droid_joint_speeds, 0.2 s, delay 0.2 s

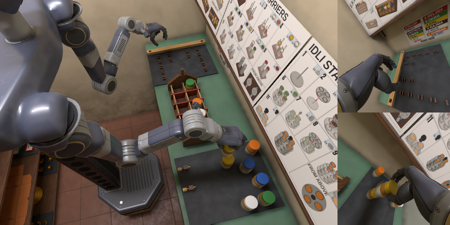R joints -14 22 17 102 -12 -76 -8, 554 -234 216, 13 -17 -98, 99 -2 14, 40, tips 15 20 124, 24 75 125, 6 75 125, -10 42 56, -22 42 51. L joints 19 6 29 110 18 -68 -19, 425 457 191, 26 5 -96, -84 -47 -25, 45, tips 15 -17 124, 24 -77 125, 6 -77 125, -10 -41 66, -22 -39 59. Torso joints 753. Base. Camera 308 -485 944, 6 52 -85, 97 -22 -6

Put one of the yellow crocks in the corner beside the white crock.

[-0.44, 0.07, -0.27, -0.07, -0.40, -0.17, 0.57, 0.74, 0.000, 0.000, 0.000, 0.000, 0.000, 0.000, 0.000, 0.000, 0.000, 0.000, 0.000, 0.000, 0.000, 0.000, 0.000, 0.00, 0.00, 0.00, 0.00, 0.00, 0.00, 0.00, 0.53, 0.000, 0.000, 0.000, 0.000, 0.000, 0.000, 0.000, 0.000, 0.000, 0.000, 0.000, 0.000, 0.000, 0.000, 0.000, 0.000, 0.000, 0.000, 0.00]
